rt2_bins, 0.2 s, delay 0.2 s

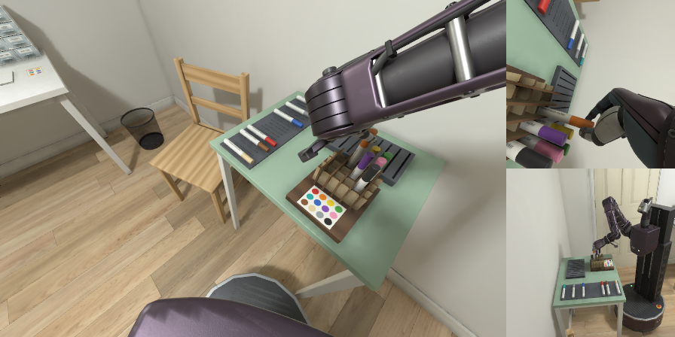R 451 -123 168, 19 -76 -63, 97 24 0, 4, tips 13 27 104, 13 50 105, 6 38 53, -9 36 47, -18 35 43. Base. Camera 123 20 410, 59 17 -79, 28 -96 0

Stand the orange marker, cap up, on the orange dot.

0 128 128 128 128 128 128 255 128 128 128 128 128 128 128 128 128 128 128 128 128 128 128 128 128 128
